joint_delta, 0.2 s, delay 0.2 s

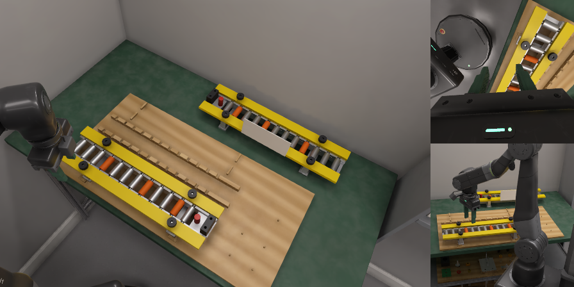R joints 0 16 104 0 60 112, 417 -65 205, 0 0 -100, 93 -37 0, 50. Torso joints 445. Base. Camera -32 -258 905, 51 -21 -84, -28 -96 6

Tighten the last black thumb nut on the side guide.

done
